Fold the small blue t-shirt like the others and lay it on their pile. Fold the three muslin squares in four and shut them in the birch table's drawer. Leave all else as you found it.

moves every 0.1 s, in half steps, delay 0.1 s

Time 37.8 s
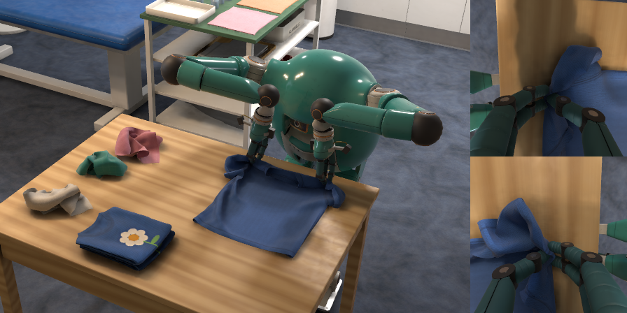C533 R525787689486599504545503589000t500493643i512508645m488508645e464720710 L580787661511599491454497411000t500507643i512492645m488492645e636720628

Rt500487503i500511502m500511502 Lt500514503i500490502m500489502
R502498502502500500500t500493502i500506501m500506501 L500498502t500506501i500494501m500495501
Rt500494500i500506500m500506500e502494500 Lt500505500i500494500m500494500
R500498500t500497500 L500498500502500500500
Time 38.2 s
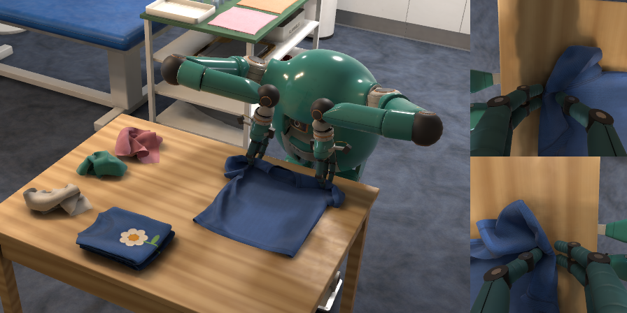C533 R525787689486599505545502589020t500480646i512518647m488518647e464720710 L580787662511599492455498411021t500520646i512482647m488482647e636720628

R500492500500500496500t500495500i500505500m500505500 L500492500t500505500i500495500m500495500
R500482500499500494500m500504500 L500484500504500502500t500503500m500497500
R500472500499500494500t500495500i500506500m500506500 L500472500504500504500t500505500i500494500m500495500
R500462498499500494500i500504500m500504500 L502462498504500506500t500503500i500497500m500497500
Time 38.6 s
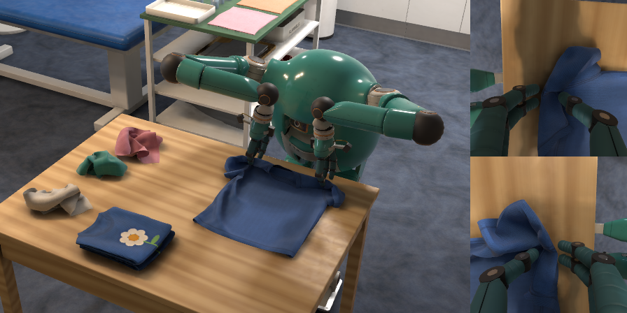C533 R525784690489599505545501589030t500475646i512523647m488523647e463718713 L580784662510599494455499411030t500524646i512477647m488477647e638719628

R498458498499500494500t500496500i500505500m500505500 L502458498504500506500t500505500i500495500m500495500
R496456498497500494500t500497500 L500456496504500506500i500497500e523480512
R489452493497500494500 L499452488503500506500t500503500i500497500m500497500
R485446485497500492500t500498500i500502500m500502500 L498448478503500506500t500502500i500498500m500498500
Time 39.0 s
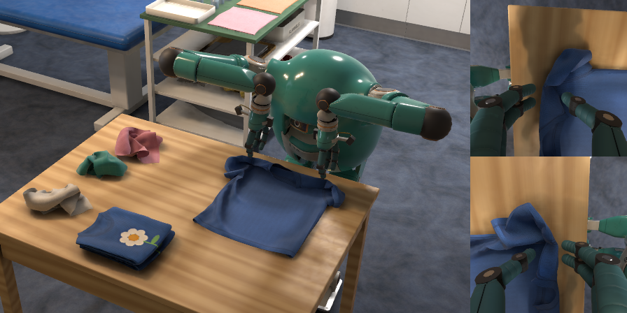C533 R525775689493600503545500589040t500471646i512528647m488528647e461715718 L580775661506600497455500411040t500529646i512472647m488472647e644715631

R478442478497500492500 L495442468504500506500
R474440474496500494500e492484529 L495440464504500506500t500501500i500499500m500498500
R476450478496500496500t500499500i500501500e496482524 L495450468503500506500
R481462484498500496500e499490514 L498462474
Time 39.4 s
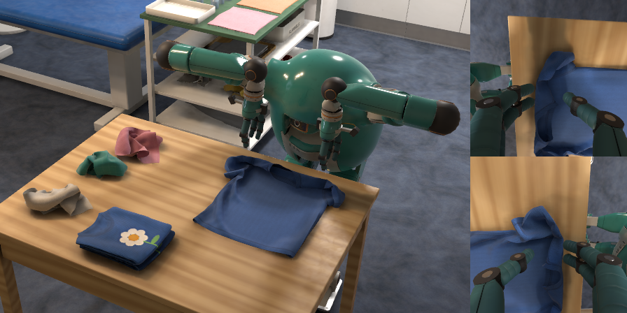C533 R520762684499600501545500589043t500470646i512529647m488529647e459712724 L579762654501600500455500411043t500531646i512471647m488470647e649713633

R489480491 L499480486500500502500
R496494496
hold
L500500500
